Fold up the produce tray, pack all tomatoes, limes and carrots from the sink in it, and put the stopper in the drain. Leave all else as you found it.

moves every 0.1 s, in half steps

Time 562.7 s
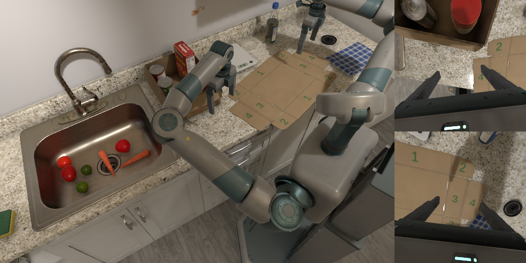C553 R623714535500600500567500574128e689657482 L510712444500600500567500574128e463659374

R500498496 L499498497
B499495495
B495483482
R504498500 B490468467
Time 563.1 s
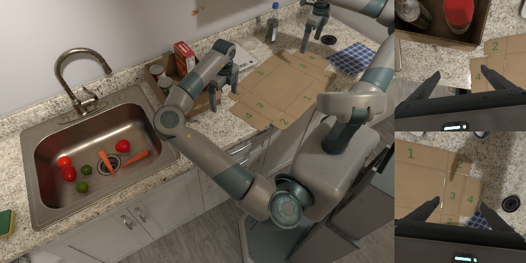C553 R628713535501600500569500573128e694657481 L512713447501600500569500573128e466659379

B486459458
B486458457
B489466465
B495481481
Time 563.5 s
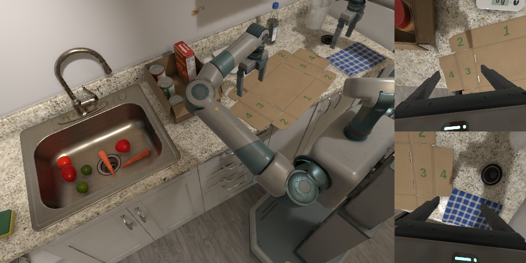C553 R670715540499600499577501563128e724657477 L545712467499600499577501563128e486659402

L483500490
hold
hold
hold
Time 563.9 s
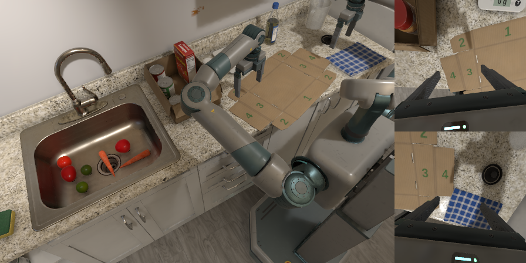C553 R666713538501600500577500564128e725656477 L541713465501600500577500564128e486660403

hold
hold
hold
hold
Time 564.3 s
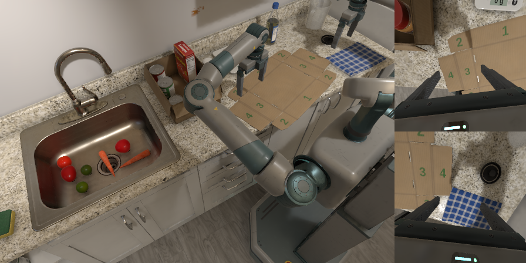C553 R669714539500600500577500563128e726657477 L543712466500600500577500563128e487659404

hold
hold
hold
R477502484498500503489 L510502494500492500500
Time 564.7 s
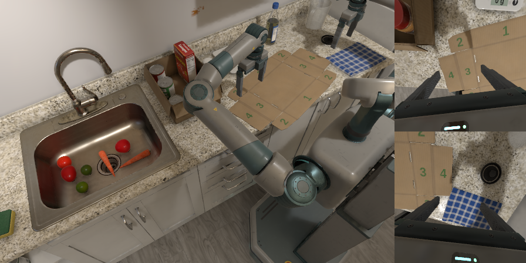C553 R668714539500600500577500563128e726657477 L543712466500600500577500563128e487659404

R447506468493498508471 L519506490502482501500
R415514447489498512500 L533510486503468499500
R392518435486496517483 L544514483503460499500
R378522427485496519500 L551516483503454499500
